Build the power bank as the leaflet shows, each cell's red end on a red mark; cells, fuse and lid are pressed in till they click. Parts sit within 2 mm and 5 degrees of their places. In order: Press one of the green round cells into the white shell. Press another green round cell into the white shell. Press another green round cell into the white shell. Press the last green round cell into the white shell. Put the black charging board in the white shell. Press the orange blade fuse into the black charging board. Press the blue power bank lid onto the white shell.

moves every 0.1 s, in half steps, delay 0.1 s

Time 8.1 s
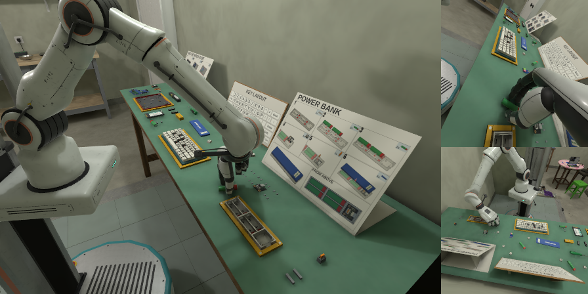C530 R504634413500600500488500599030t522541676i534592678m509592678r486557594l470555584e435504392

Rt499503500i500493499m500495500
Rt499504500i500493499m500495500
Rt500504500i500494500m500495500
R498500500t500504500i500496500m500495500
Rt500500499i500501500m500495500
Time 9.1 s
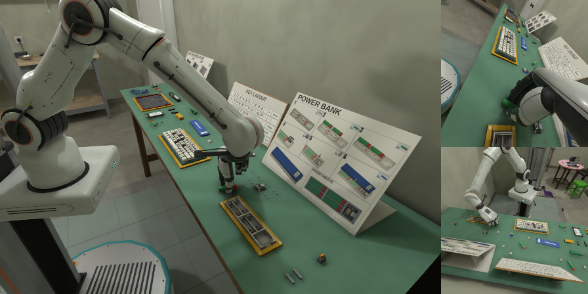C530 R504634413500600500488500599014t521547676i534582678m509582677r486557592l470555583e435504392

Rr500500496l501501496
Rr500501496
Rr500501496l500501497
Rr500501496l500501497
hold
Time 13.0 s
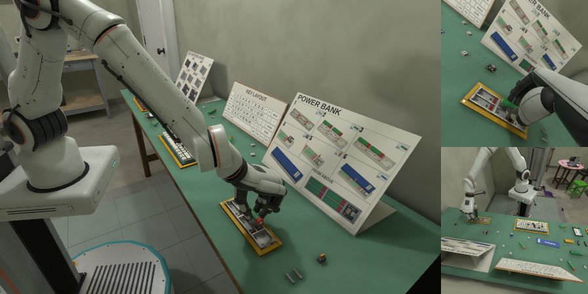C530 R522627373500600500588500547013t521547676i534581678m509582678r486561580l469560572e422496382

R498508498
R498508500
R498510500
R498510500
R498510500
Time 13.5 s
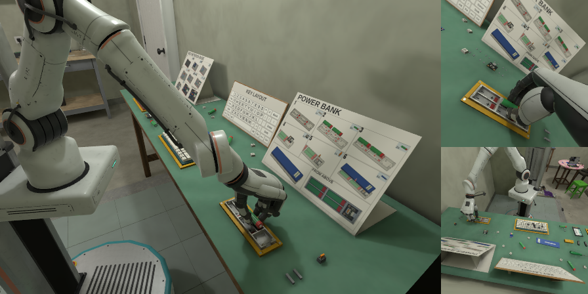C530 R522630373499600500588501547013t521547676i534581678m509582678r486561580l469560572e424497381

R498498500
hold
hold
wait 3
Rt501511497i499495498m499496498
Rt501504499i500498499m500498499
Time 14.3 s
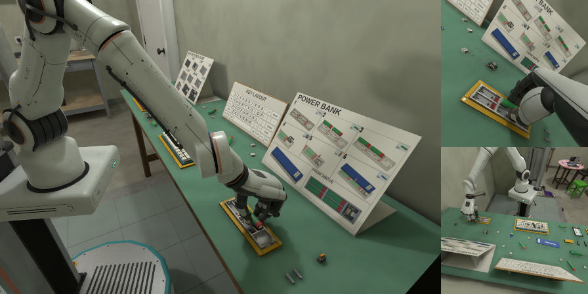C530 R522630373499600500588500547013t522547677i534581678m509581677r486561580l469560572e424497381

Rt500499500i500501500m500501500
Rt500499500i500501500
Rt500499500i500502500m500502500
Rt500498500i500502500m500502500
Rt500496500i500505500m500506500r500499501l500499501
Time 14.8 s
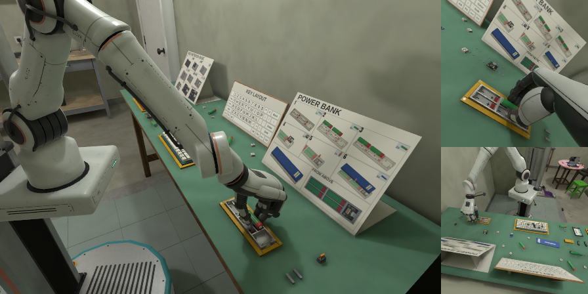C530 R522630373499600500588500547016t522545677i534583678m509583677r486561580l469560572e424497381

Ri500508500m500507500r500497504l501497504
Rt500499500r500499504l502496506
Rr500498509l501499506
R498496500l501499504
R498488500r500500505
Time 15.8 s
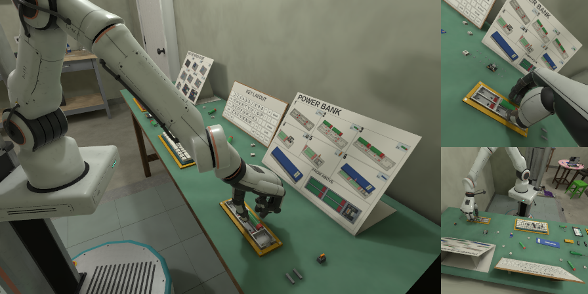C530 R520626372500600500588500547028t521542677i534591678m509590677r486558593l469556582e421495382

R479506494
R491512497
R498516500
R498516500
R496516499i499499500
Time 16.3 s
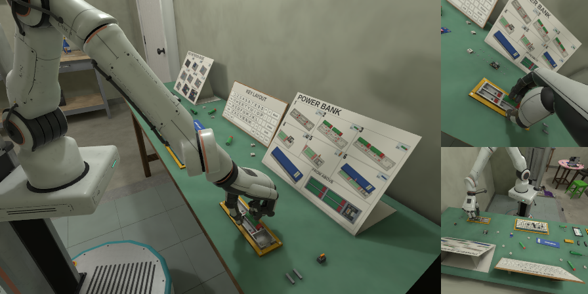C530 R517628371500600501588500547028t521542677i534592678m509590677r486557594l470556584e420494381

R496516499m500501501
R498512498498500500500
Rm500503502
hold
Rm500504502
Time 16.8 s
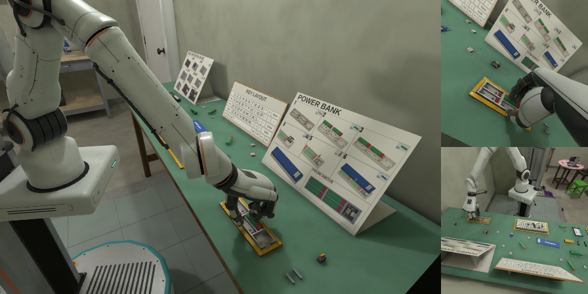C530 R517629371501600501588499547026t521542677i534591678m509589677r486557594l470556584e420495381

Rt500498500i499502501m500506502
R496494501m500507503
R495472507i500502501m500508503
R498440521498504500500i500501500
R497416531498506502500m500499499
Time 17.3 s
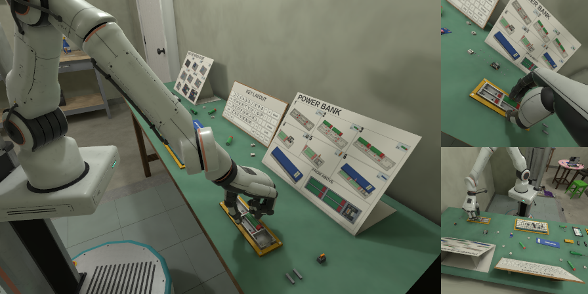C530 R516625372500600500589500546033t521540677i533593679m509596680r486557594l470556584e419494382

R497422553497510507500i500500499m500497498
R497444574494514513500
R498460588493516518500m500498499
R500478589493516519500
R498492592493516519500
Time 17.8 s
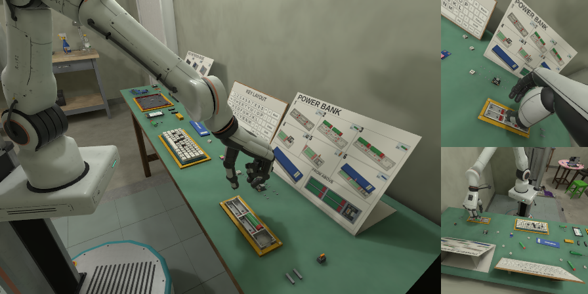C530 R515610389490599496593511535032t521540677i533593678m509593678r486557594l470556584e408486393

R497498598494516521500
R497500608494520523500
R498500614494522525500
R497500620494522525500
R496500623496522521500
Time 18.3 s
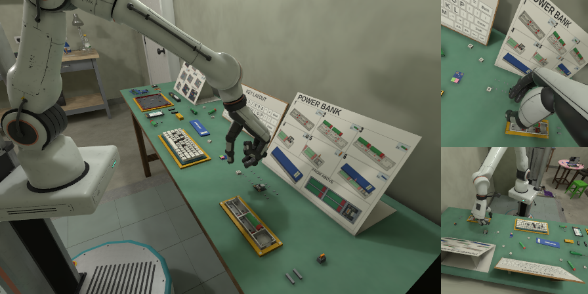C530 R513609417467594494593534517032t521540677i533593678m509593678r486557594l470556584e413488403

R492500625498524513500
R488498624502524500500
R486496623503524485500
R483496621502522475500
R483496619499522472500
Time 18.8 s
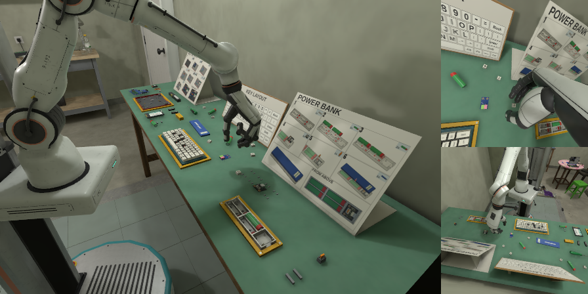C530 R511609451465594501594535496032t521540677i533593678m509593678r486557594l470556584e416490415

R483496617499522472500
R484496617499520472500
R482502615497520472500
R483522607495520474500
R486548594496518478500
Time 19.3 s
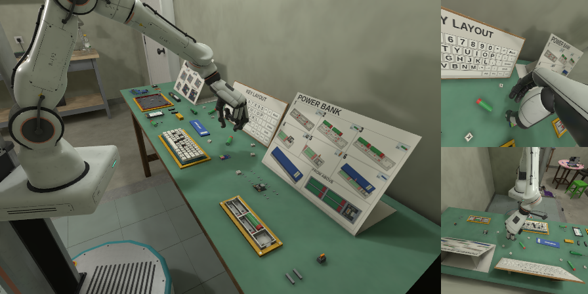C530 R508610483491600502597509476032t521540677i533593678m509593678r486557594l470556584e409490428

R491566563498512486500
R494570525
R498556502
R499538496502500500500
R499516496
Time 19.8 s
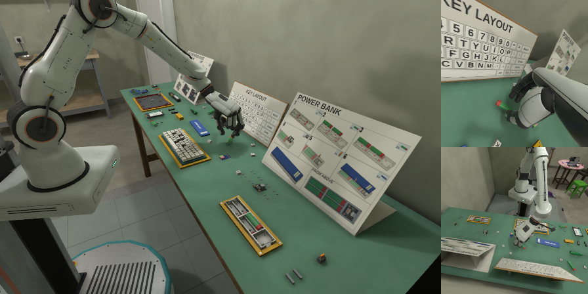C530 R507626494499600499595500469032t521540677i533593678m509593678r486557594l470556584e414499442

R497504496
hold
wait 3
R499498496
R499496496
hold
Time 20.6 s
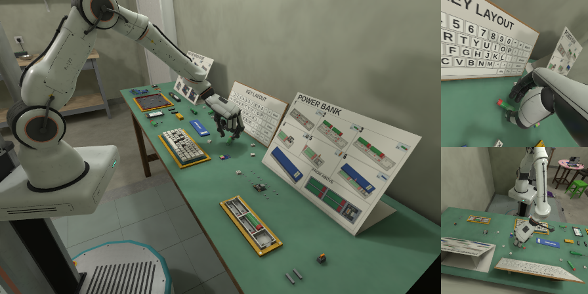C530 R507628494500600500595500469032t521540677i533593678m509593678r486557594l470556584e415500442

hold
hold
R500500498
R500504500500498500500
R502506502500496500500
R502508502502496500500
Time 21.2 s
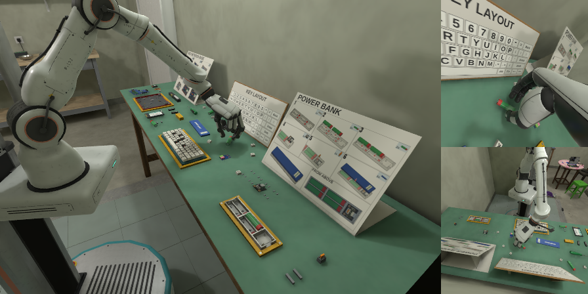C530 R507628494500600500595500470032t521540677i533593678m509593678r486557594l470556584e415500442

R500508502
R498510500
R498508502500498498500
R498508502
R498508500
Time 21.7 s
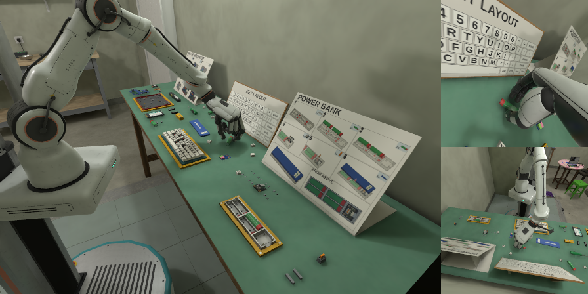C530 R508631495500600500596500472032t521540677i533593678m509593678r486557594l470556584e416502443

R500508500
R500510500
R500510500
R498510498
R498506498
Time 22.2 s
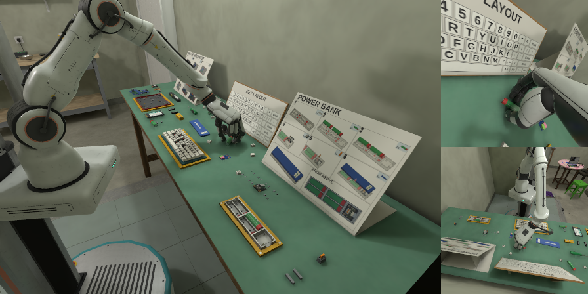C530 R508634495500600500596500472032t521540677i533593678m509593678r486557594l470556584e418503445

R498498498
hold
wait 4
R497498496t500504500i500497500m500497500
Rt500505500i500496500m500496500
Rt500505500i500496500m500496500
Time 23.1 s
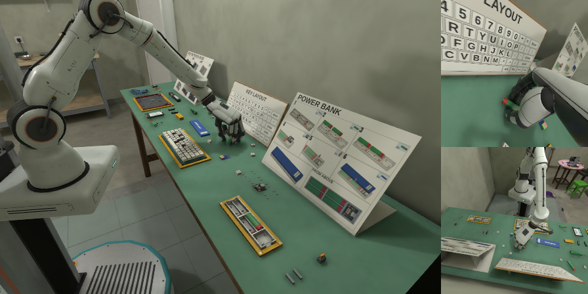C530 R508634495500600500596500472028t521542677i533591678m509591678r486557594l470556584e418503445

R500500498t500505500i500496500m500495500
Rt500505500i500496500m500496500
Rt500506499i500496500m500495500
Rt500507499i500496500m500495500
Ri500496500m500499500
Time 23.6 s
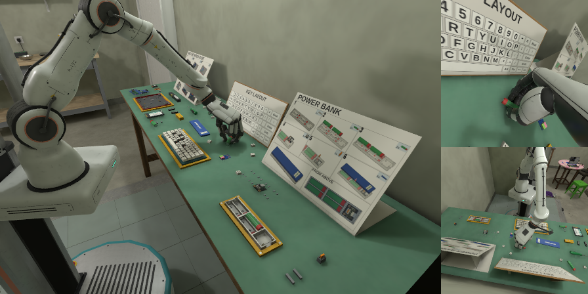C530 R508634495500600500596500472016t521547677i533585678m509584678r486557594l470556584e418503445

Rt500501500i501500500m500499500
Rt501506498i500499499m500497499r500501498l500500499
Rt501511497i499496499m500495498r500500496l500500496
Rt501514496i499494498m500494497r500500496l501501496
Rr500500496l501501496
Rm499493497r500500496l501501497
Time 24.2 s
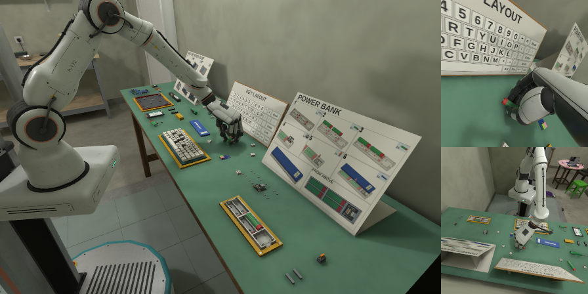C530 R508634495500600500596500472013t521549677i533584678m509583678r486557590l470556581e418503445

Rr500500496l501501497
Rr500501496l500501497
Rm500494498r500501496l500501497
hold
Rr499501496l500501497
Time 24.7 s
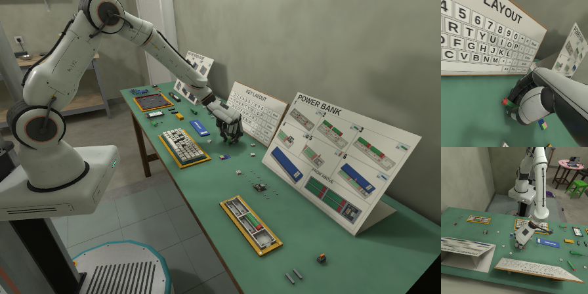C530 R508634495500600500596500472013t521549677i534583678m509583678r486558584l470558576e418503445

hold
hold
R499480494500504500500r500502499
R500456488500506500500
R499426484500510500500
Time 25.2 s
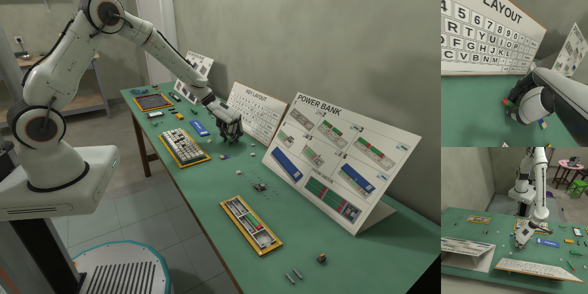C530 R508633495500600500596500471013t522549677i534583678m509583678r486559580l469559573e417503444

R499410474500514500500r499502499
R502408453500530500500
R503420426500546500500
R503450406498558502500
R502478390498568502500
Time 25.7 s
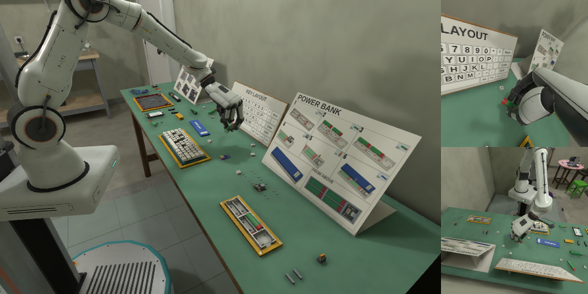C530 R509612485501600501586500450012t522549677i534583678m509583678r485561580l469559572e411495437

R504496387498570502500
R504498387498570500500
R504500386498572500500
R504500386498572500500
R503500384498572502500
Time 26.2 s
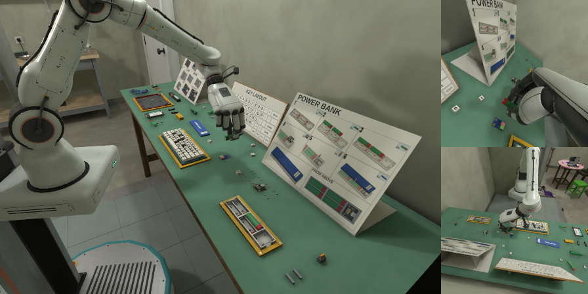C530 R510609456501600501539501408012t522549677i534583678m509583678r485561580l469559572e416496432

R504500386498570502500
R504502386498570502500
R504500386498572502500
R501500382498572502500
R501500382498572500500
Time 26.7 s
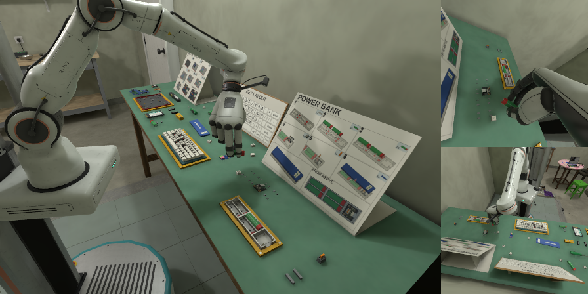C530 R511609426500600501474501403012t522549677i534583678m509583678r485561580l469559572e428501424

R502500386498572500500
R504504387498570500500
R502526396498562502500
R500548409500556502500
R500562443500536500500
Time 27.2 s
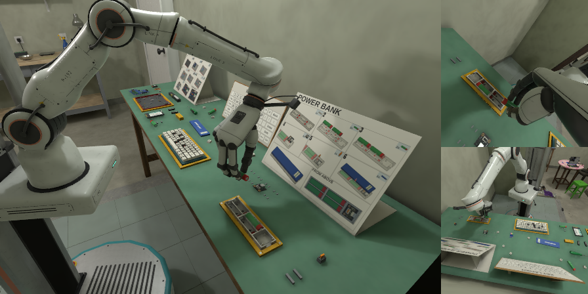C530 R512611397500600500421500439012t522549677i534583678m509583678r485561580l469559572e440509410

R499564474
R497550494498502498500
R498532498
R500512500
R498502500
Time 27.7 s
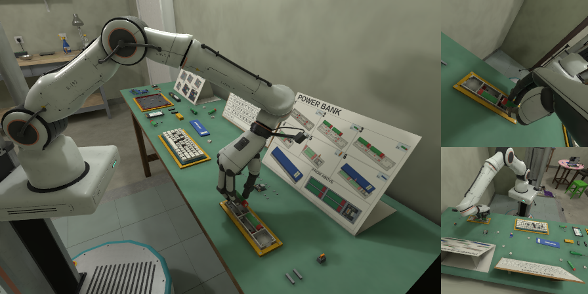C530 R512626389500600499412499453012t522549677i534583678m509583678r485561580l469559572e446517405

hold
hold
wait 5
R498500500
hold
hold
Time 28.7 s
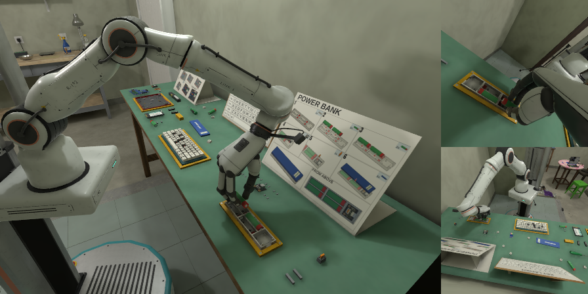C530 R512626389500600499412500453012t522549677i534583678m509583678r485561580l469559572e446517405

hold
R498500498502498500500
R499504496502496500500
R499506494500494500500
R499508494
R500510498
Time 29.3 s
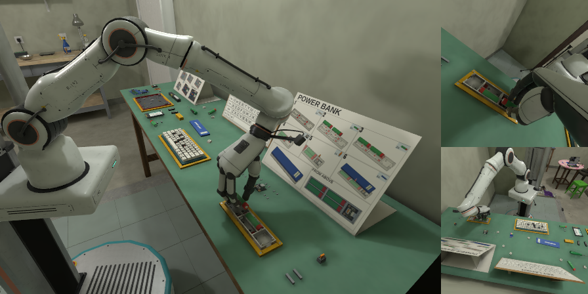C530 R513627388500600500413500451012t522549677i534583678m509583678r485561580l469559572e446517405

R498508500
R496504503
R496504501
R498506500
R498508498
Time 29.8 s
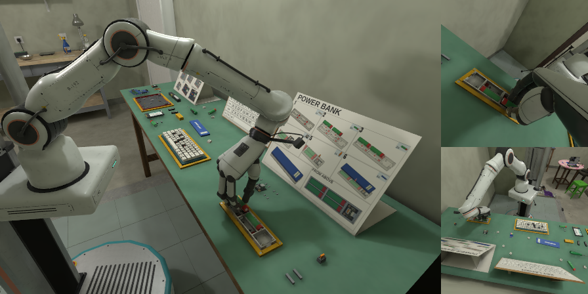C530 R512630388500600500413500450012t522549677i534583678m509583678r485561580l469559572e447518405

R498508500
R498506500
R498498498
hold
hold
R498498500
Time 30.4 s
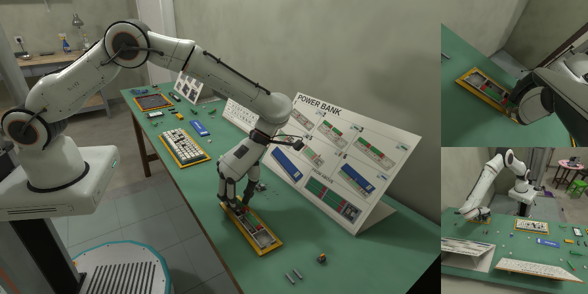C530 R512631388500600500413500450012t522549677i534583678m509583678r485561580l469559572e447519405

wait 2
Rt501510497i499496499m500495498
Rt500504499i500498500m500498499
Rt500499500i500501500m500501500
Rt500499500m500501500
Rt500498500i500502500m500502500
Rt500498500i500502500m500502500
Rt500495500i500505500m500506500r500499501l500499501
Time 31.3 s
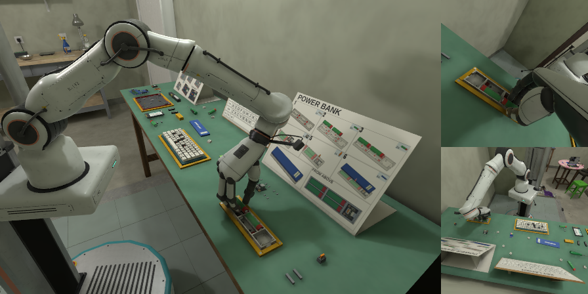C530 R512631388500600500413500450017t522547677i534585678m509585678r485561580l469559572e447519405

Rt500495500m500506500r501496504l500499502
Ri500503500r501496506l501497508
Ri500502500r500498508l501499505
Rl500499503
R498486500l500500502
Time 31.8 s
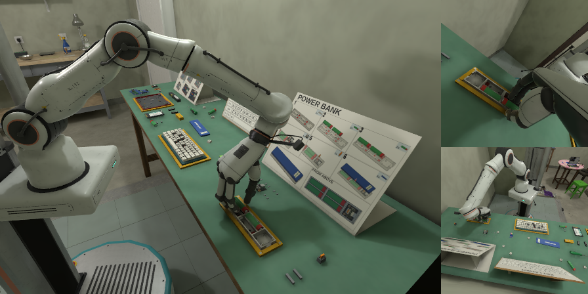C530 R512631388500600500413500450027t521542677i534591678m509591678r486557588l469557579e447519405

R500474500r500500503
R507472503r500500503l501500502
R515480505500502500500r500500503l501500502
R522490508500504500500r500500503l501500502
R524498510500504500500l500500502
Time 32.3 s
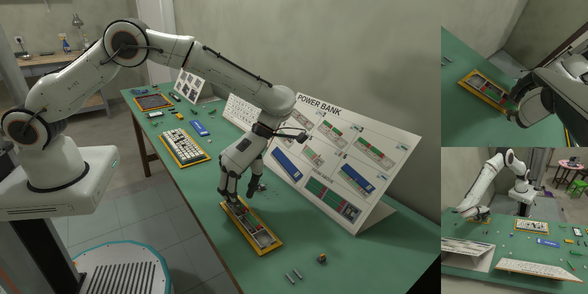C530 R515626389500600500413500451028t521542677i534591678m509591678r486557592l469556582e447518406

R516506507l500500502
R504512501l501499502
R498516498l501499501
R498516498
R498518500
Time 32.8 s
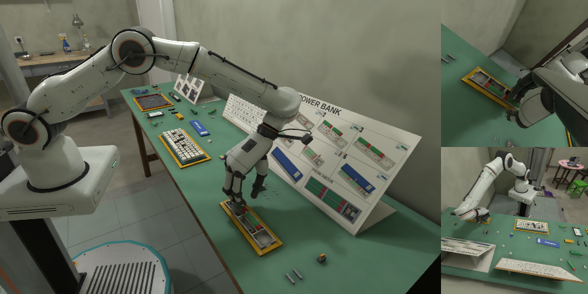C530 R518628391500600500412500452027t521542677i534590677m509590677r486557594l470555585e450523406

R498516500
R498512500
Ri500502501m500502501
hold
hold
R492492503502502500500t500498500i500505502m500505501
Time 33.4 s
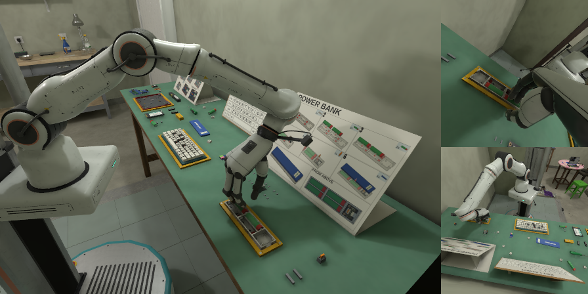C530 R518629391500600499412499452027t521542677i534590677m509590677r486557594l470555585e451524406

R487470506
R480440514502502498500i500502500
R468420524502504498500i500499499m500499500
R445430544500508500500
R424452563500512502500
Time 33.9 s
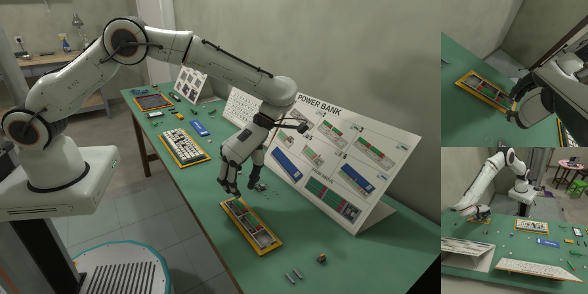C530 R514618394501600500411501454033t521540677i534594678m509595678r486557594l470555585e445515407

R415476572500514502500
R414490573500514502500
R424500563500512502500
R440498549502510502500
R457498532503506504500
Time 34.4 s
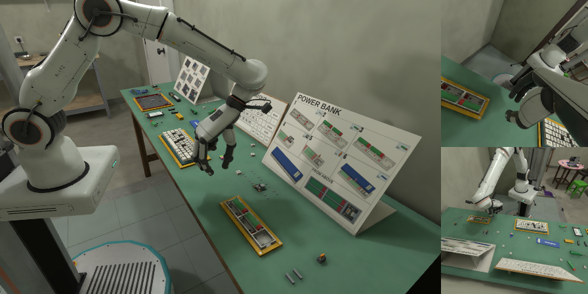C530 R493612411502600499407501464032t521540677i534593678m509593678r486557594l470555585e431501412

R471500519503504504500
R485500509
hold
hold
hold
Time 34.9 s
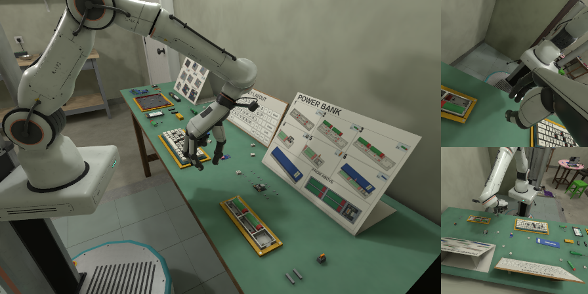C530 R487612416500600500406500467032t521540677i534593678m509593678r486557594l470555585e428498413

B500503502
B500511508
B499522517
B498533526
R497498505 B497543533
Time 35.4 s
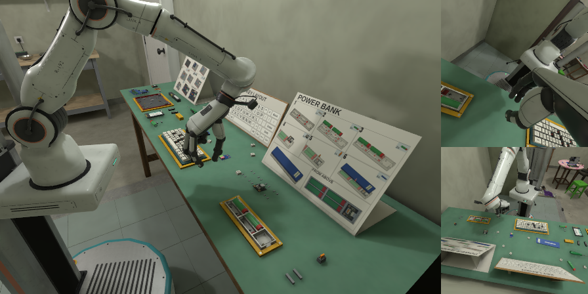C530 R486612424500600501406500465032t521540677i534593678m509593678r486557594l470555585e427498420

B496552540
B495559546
B494564550
B494565551
B494566552
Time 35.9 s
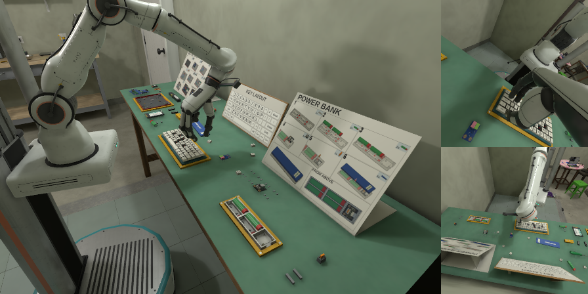C530 R476612472500600501413500451032t521540677i534593678m509593678r486557594l470555585e418498458

B494564551
B495559547
B496554542
B497545535
B498536529
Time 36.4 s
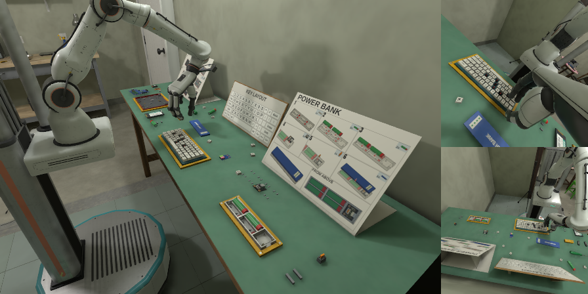C530 R454612525500600500423500436032t521540677i534593678m509593678r486557594l470555585e400498501

B499525520
B499514510
hold
hold
hold
